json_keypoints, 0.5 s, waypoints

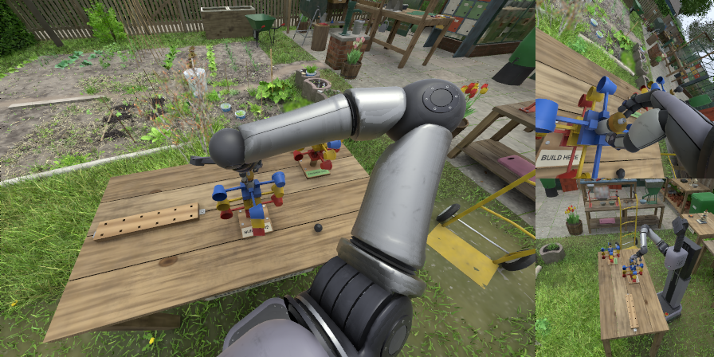R 424 -181 263, -1 1 -100, 65 -76 -1, 37, tips 13 14 104, 20 64 105, 6 64 105, -8 34 55. Base. Head -33 50. Camera 115 -43 645, 54 -35 -77, -54 -84 0
{"arm": {"points": [424.8, -182.3, 382.7, 405.5, -159.5, 263.1, 442.5, -202.3, 262.4], "thumb": [12.8, 14.5, 104.1], "index": [20.4, 63.6, 105.1], "middle": [5.6, 63.9, 104.8], "ring": [-8.2, 34.0, 55.5]}, "base": [0.0, 0.0, 0.000], "head": [-0.576, 0.871]}

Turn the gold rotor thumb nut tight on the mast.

{"arm": {"points": [422.7, -180.2, 383.3, 397.1, -192.2, 263.3, 447.9, -167.7, 263.3], "thumb": [13.0, 14.2, 103.7], "index": [20.4, 63.6, 105.0], "middle": [5.5, 64.0, 104.8], "ring": [-8.2, 34.0, 55.6]}, "base": [0.0, 0.1, 0.000], "head": [-0.573, 0.871]}
